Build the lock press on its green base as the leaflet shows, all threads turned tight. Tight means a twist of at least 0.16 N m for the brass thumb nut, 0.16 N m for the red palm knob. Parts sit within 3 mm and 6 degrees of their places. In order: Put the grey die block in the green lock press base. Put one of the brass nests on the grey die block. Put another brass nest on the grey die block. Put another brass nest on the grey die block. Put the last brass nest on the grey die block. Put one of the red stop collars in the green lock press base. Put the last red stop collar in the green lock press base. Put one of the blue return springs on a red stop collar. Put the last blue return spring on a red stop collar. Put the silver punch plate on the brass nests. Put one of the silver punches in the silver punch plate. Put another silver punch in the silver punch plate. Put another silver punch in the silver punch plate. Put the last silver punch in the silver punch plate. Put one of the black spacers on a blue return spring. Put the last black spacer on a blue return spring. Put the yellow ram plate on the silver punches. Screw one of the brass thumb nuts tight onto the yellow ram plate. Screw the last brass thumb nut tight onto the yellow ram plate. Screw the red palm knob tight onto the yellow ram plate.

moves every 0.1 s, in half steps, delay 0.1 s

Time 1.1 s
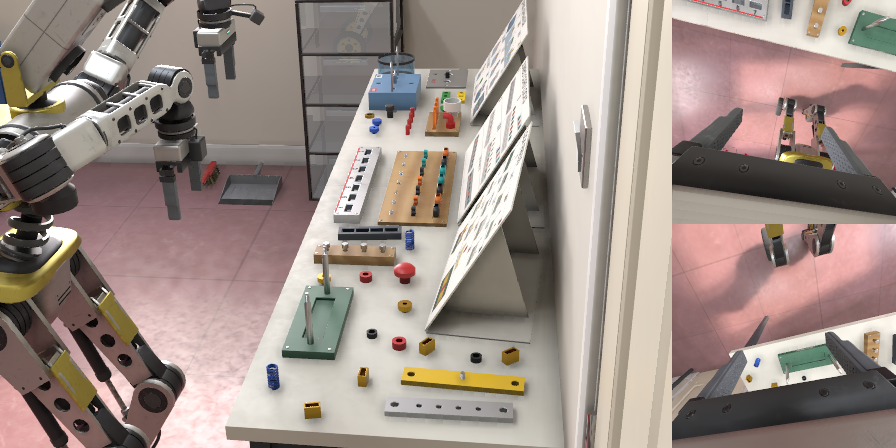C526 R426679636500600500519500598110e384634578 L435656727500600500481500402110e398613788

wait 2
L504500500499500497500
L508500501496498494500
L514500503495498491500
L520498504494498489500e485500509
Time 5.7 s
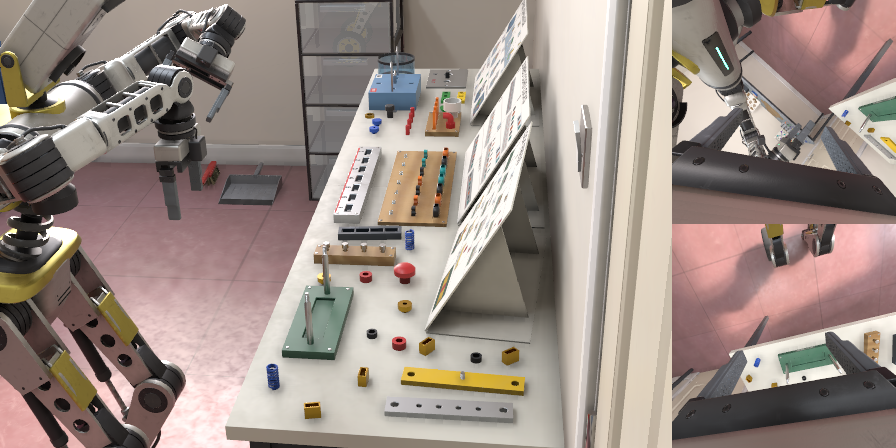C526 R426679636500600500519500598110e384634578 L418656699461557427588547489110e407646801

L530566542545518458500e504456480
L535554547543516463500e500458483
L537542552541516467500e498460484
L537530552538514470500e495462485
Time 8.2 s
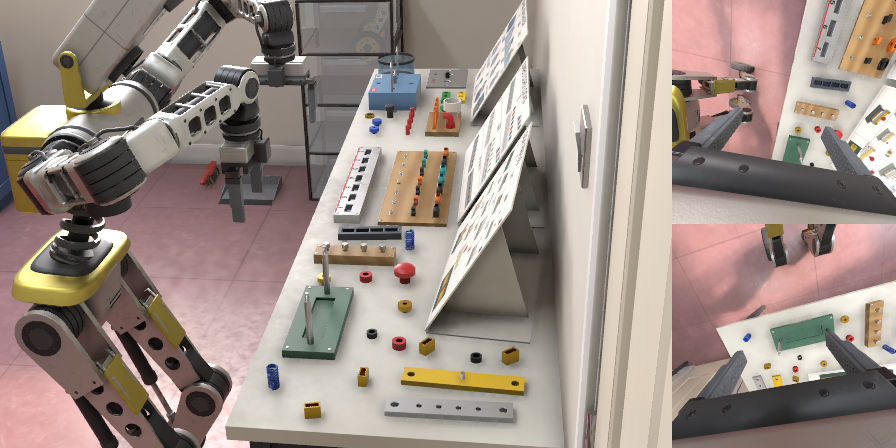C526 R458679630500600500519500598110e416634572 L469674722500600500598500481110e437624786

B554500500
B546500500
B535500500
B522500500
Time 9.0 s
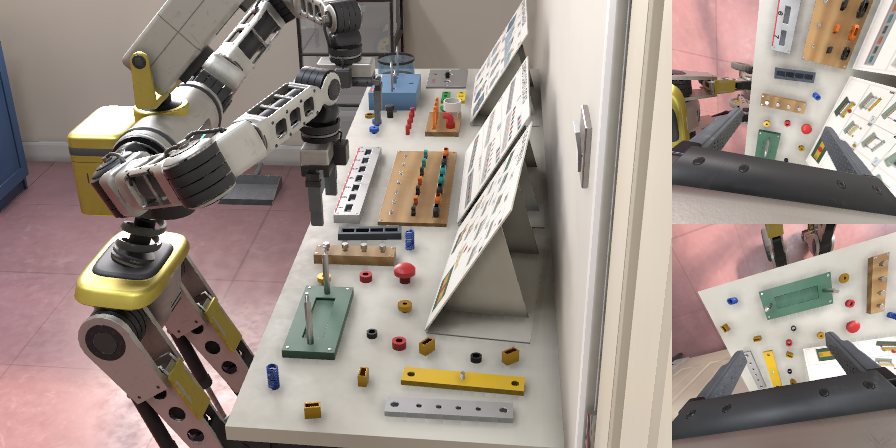C526 R487679624500600500519500598110e446634566 L498674716500600500598500481110e466624781

hold
hold
hold
L502510501500494500500
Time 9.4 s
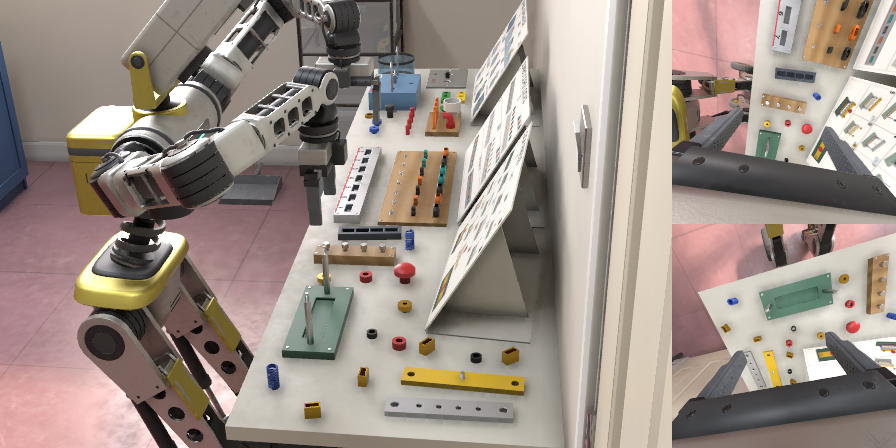C526 R487679624500600500519500598110e445634566 L498674716500600500598500481110e466624781

L505522504500486500460
L508540507500472500460
L511556511500460500460
L512568513500448500481
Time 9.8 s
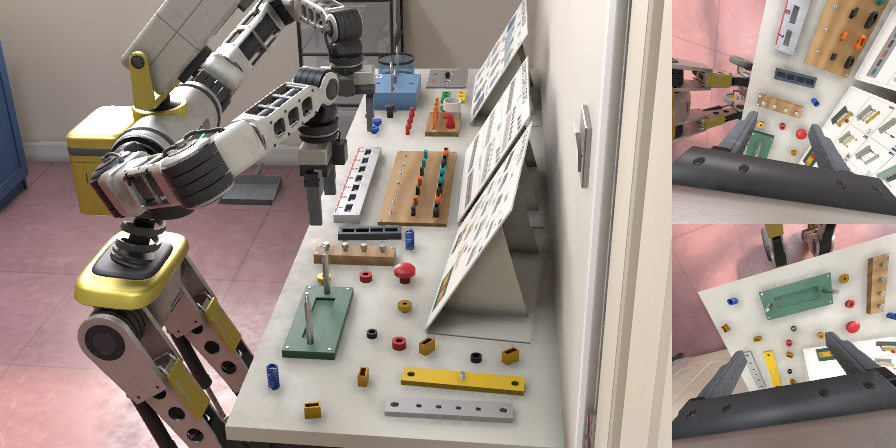C526 R487679624500600500519500598110e445634566 L500680718500600500600500497062e466626782

L514574514500438500500e511532511
L514572512500434500500e513536510
L514570512500434500500e515542510
L514568512501434498500e514538508
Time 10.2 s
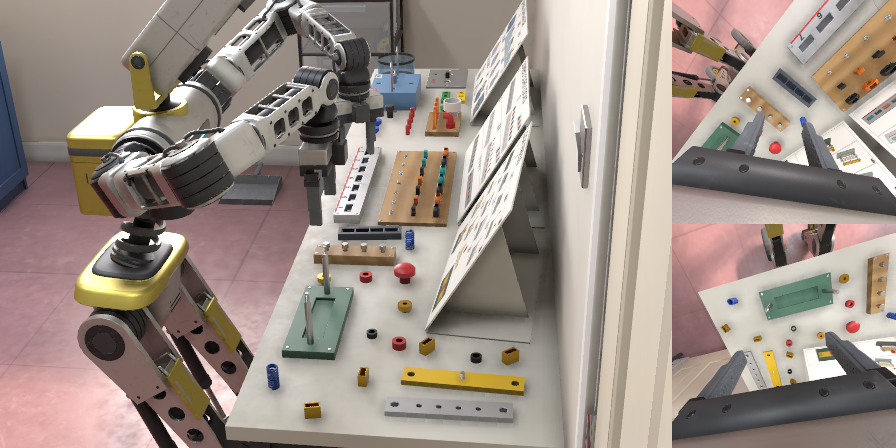C526 R487679624500600500519500598110e445634566 L502694720499600500593501536053e469632784

L512568513501434498500e511540509
L512568513500436500500
L514568512498436499500e509538506
L514570512500434500500e512540503
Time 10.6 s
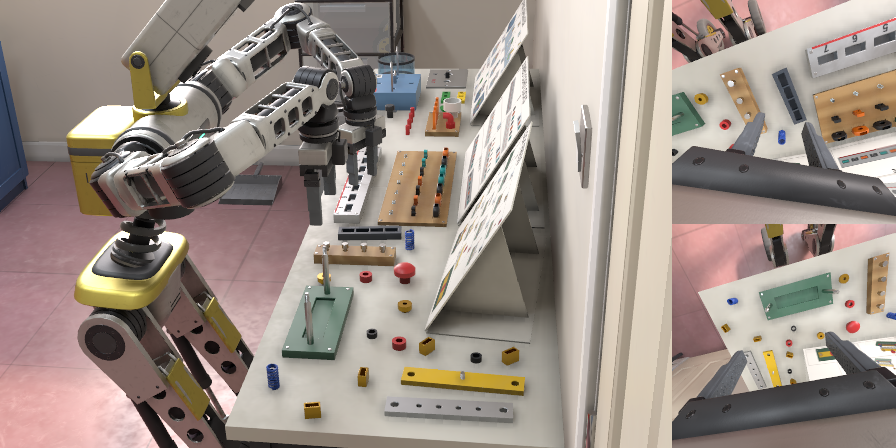C526 R487679624500600500519500598110e445634566 L505711723500600500560500580053e472641785

L512572513500436500500
L511568511501446498500
L510560508501456498500e508534501
L507546505500468500500
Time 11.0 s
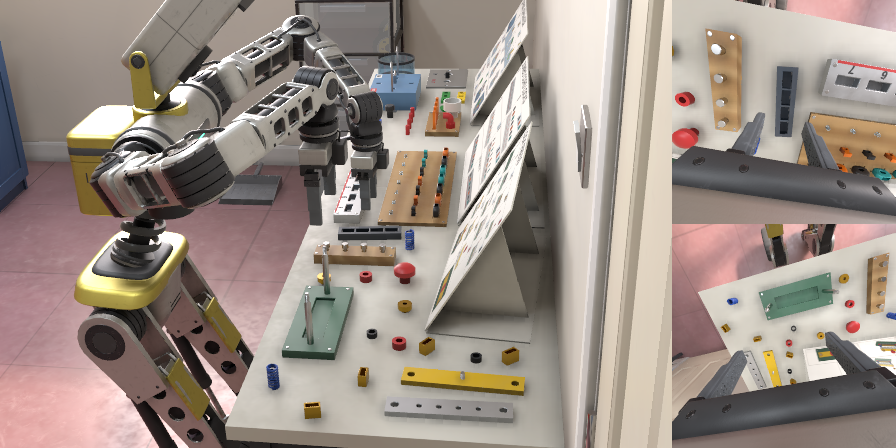C526 R487679624500600500519500598110e445634566 L508727726500600500520500598053e474648785

L500534504498480499500
L497524501498490499500
L494518500
hold
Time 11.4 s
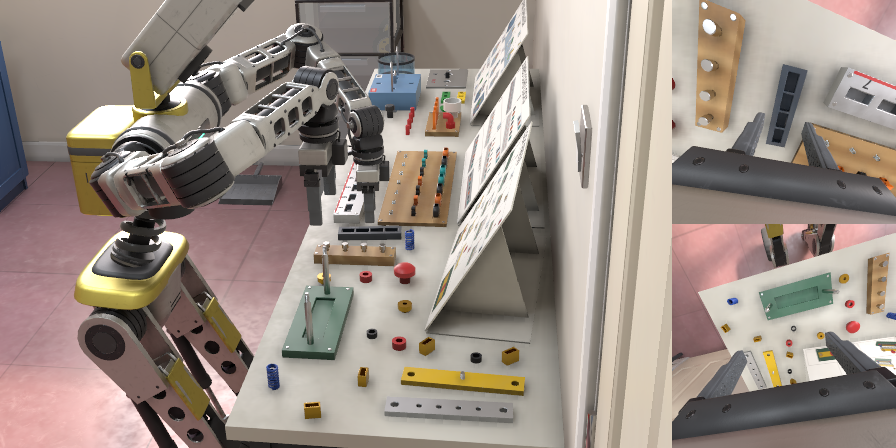C526 R487679624500600500519500598110e445634566 L508734726500600500507500600053e475653785

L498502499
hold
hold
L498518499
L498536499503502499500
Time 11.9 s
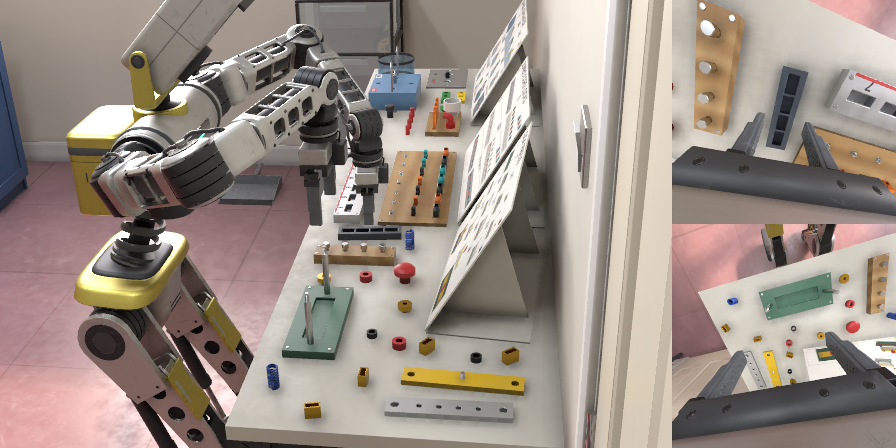C526 R487679624500600500519500598110e445634566 L508734726500600500507500600053e475653785

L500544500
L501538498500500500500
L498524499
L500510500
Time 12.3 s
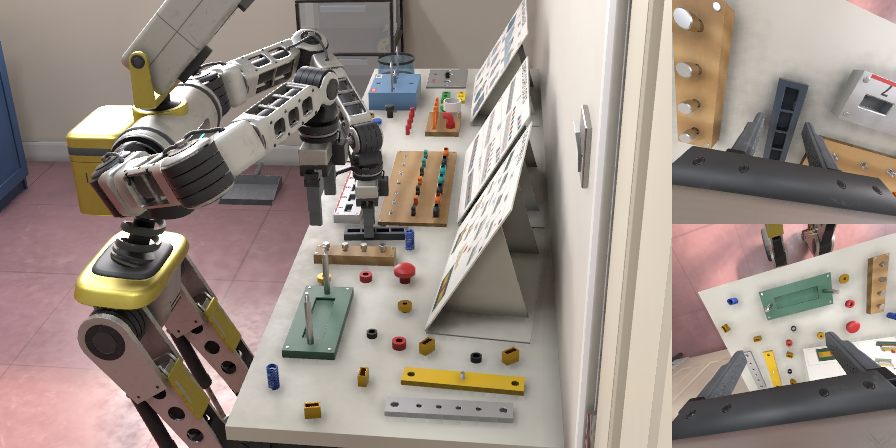C526 R487679624500600500519500598110e445634566 L508743726500600500508500600053e478656783

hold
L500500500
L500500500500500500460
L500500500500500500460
